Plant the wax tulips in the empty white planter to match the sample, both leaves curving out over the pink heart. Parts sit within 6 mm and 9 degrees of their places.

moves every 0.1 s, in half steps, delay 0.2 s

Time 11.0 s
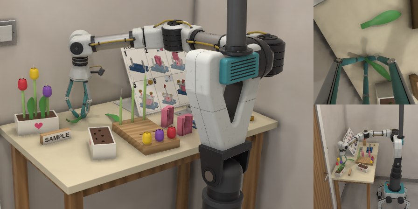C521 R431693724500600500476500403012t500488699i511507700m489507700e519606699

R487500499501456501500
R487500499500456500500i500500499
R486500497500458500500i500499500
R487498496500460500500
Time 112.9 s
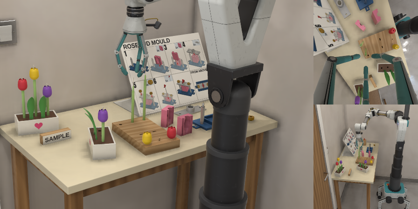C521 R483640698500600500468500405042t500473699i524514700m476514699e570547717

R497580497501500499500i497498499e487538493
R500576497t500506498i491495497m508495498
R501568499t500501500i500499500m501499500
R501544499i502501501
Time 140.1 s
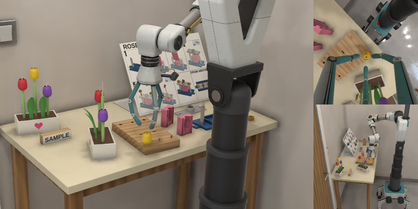C521 R497672653500600500438500422043t500472700i524514699m476514699e560569711

hold
hold
R497518497
R497536497499500499500
R497550497
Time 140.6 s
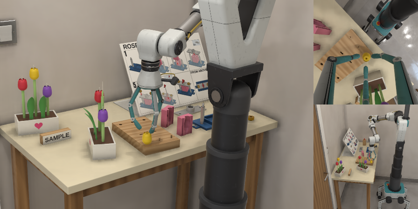C521 R497674653500600500438500422043t500472700i524514699m476514699e560570710

R497548497
R500534497
hold
hold
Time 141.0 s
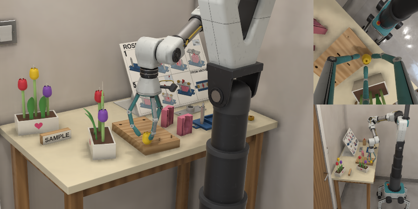C521 R496681653501600500438500422043t500472700i524514699m476514699e560574709

hold
hold
Rt500506500i496498500m504497500
R500498497500502500500t500511500i491495500m509494500
Rt500504499i496498499m504497499
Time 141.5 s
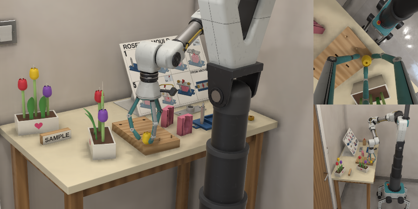C521 R496683653500600500438500422043t500472700i524514699m476514699e560575708

Rt500508497i490494497m510494497
R499498499500502500500t500511496i485491495m515492495
R499494499t500512496i483490494m517491494
R500470497t500511497
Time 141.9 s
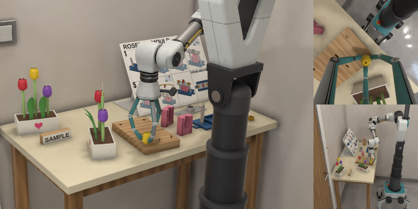C521 R496683653500600499437500422028t500480698i518510698m482510699e560575708

R500444497503498500500
R496424496503496500500
R489416497e493446516
R472408497500494500500e482438513
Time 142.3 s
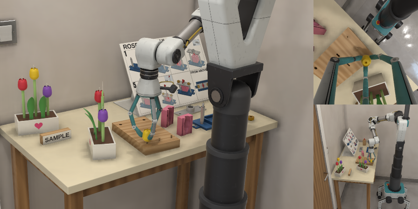C521 R496679653500600500437500422025t500482698i518510698m483509698e560573709

R450400499500492500500
R432394498499490499500
R421390498499488499500
R414388499500488500500
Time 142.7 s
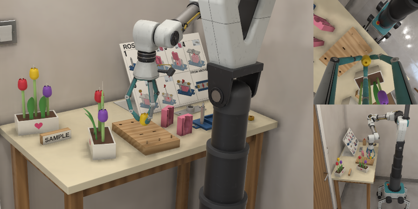C521 R492664653500600500440500420025t500482698i518510698m483509698e557564711

R412388498500486500500
R412386498501486499500t500510497i483492494
R414388499501486499500
R417392499500488500500
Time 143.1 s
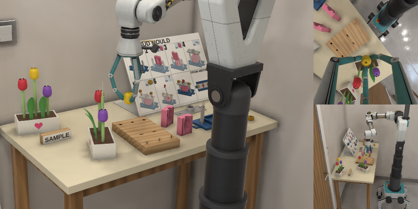C521 R478646654500600500445500416025t500482698i518510698m483509698e547552709

R424406498500488500500e455444478
R442450496
R463494497501494501500
R483516497
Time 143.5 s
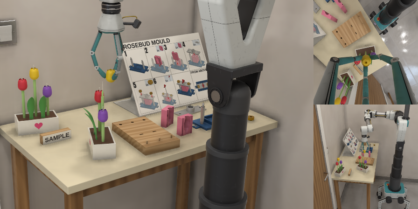C521 R463627654500600500452500412025t500482698i517510698m483509698e538542705

hold
R499504499i483491494m516493495
hold
hold
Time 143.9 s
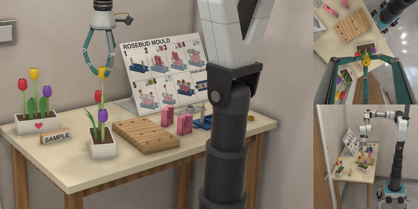C521 R459627654500600500454500411025t500482698i517510698m483509698e535541703

R500498497
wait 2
R499500499
R496504499
R496508499
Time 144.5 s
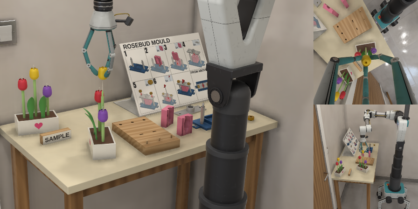C521 R459627654500600500454500411025t500482698i518510698m483509698e535542703

R497510497
R500514497
R500518497
R500528497
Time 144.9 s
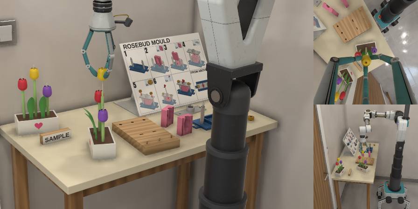C521 R458629654500600500454500411025t500482698i518510698m483509698e535542703

R500536497
R500542497
R500544497t500509498i482492494
R500544497
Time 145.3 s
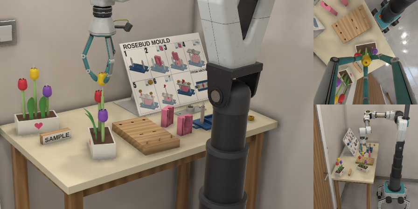C521 R458633654500600500454500411025t500482698i518510698m483509698e534545703

R500538497
R500524497
R500510497
hold
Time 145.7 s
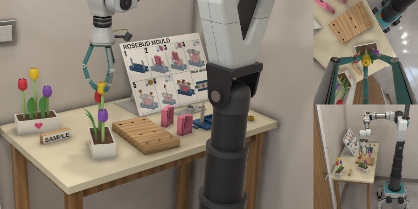C521 R458641655500600500454500411025t500482698i517510698m483509699e534550702

hold
hold
Rt500505499i491496498m508497498
R500498497500502500500t500499500i500500501m500500501
Ri501500500m499500500
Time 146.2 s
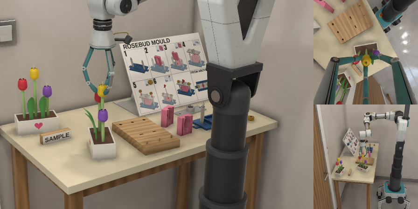C521 R458643655500600500454500411025t500482698i517510698m483509699e534551702

Rt500498500i501501500m499500500
R500500497500502500500t500498500i501501499m499501499
R501494496t500497500i502501500m498501500
R503470494500500500500t500494500i504502500m496503500e500476503
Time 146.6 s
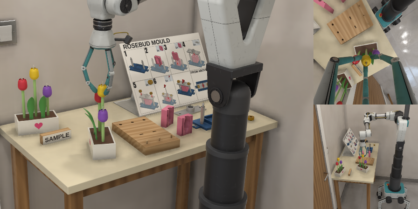C521 R458642655500600500454500411029t500480698i519511699m482510699e534551702

R510442490500498500500m496503500e503460506
R532424473t500496501
R559420454m498501501
R579424440
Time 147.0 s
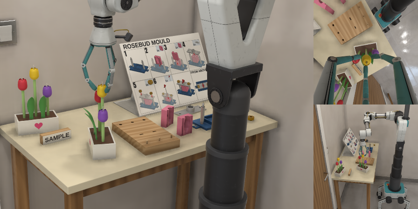C521 R459639654499600500453500411039t500474699i523513699m478513699e535548703

R586428436m499500500
R577438441
R563448450500498497500
R539468469
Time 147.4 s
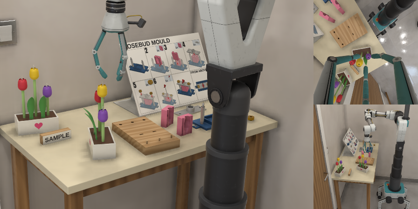C521 R470626646499600500454500411042t500473699i523514699m476514700e539540706

R518482484
hold
R500498497
hold
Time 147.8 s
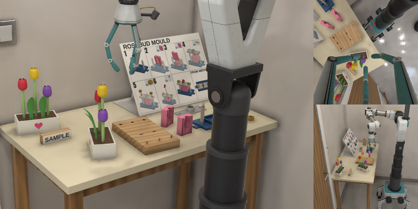C521 R479619640499600500455500411042t500473699i523514699m476514699e540537706

hold
hold
hold
hold
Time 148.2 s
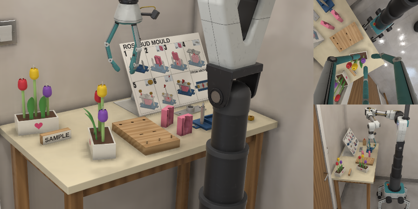C521 R479619640500600500455500411042t500473699i523514699m476514699e540537706

hold
hold
hold
hold
